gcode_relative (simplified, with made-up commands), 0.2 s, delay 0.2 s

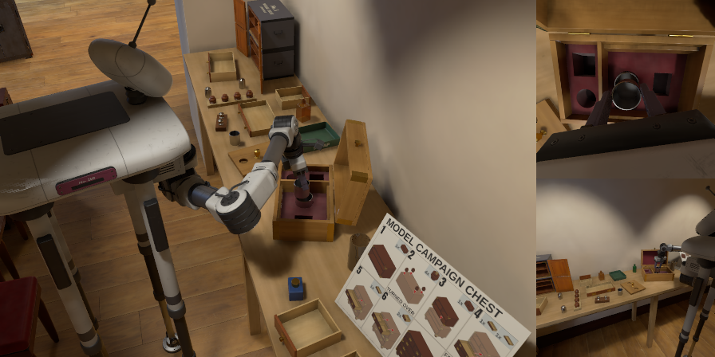R 614 -122 127, 24 -8 -97, -32 -95 0, 50. Base. Camera -56 -1166 1115, 36 70 -62, 88 -48 -3

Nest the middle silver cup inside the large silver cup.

G91 G1 X3.0 Y-0.5 Z-3.2 A-0.3 B-0.4 C0.0 S40.1
